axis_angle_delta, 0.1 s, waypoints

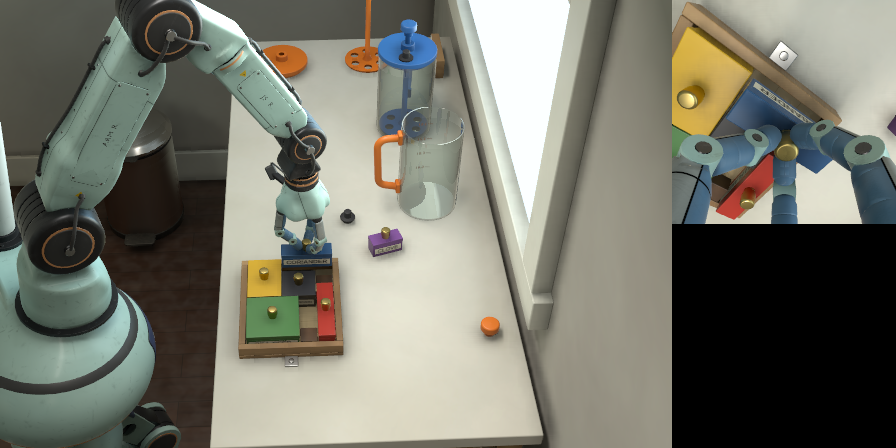R 390 -36 98, 1 -1 -100, 94 -34 1, 10, tips 0 -11 145, 12 7 146, -13 8 146. Base. Camera -194 -1159 1350, 36 63 -69, 86 -50 0

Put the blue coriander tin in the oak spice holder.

position: 0.0 0.0 -0.5; rotation: -0.19 -0.69 0.70 0.2; gripper: 2.7; thumb: 0.0 2.6 -1.7; index: -3.5 -1.8 -2.9; middle: 3.5 -1.8 -2.9
base: 0.0 0.0 0.0
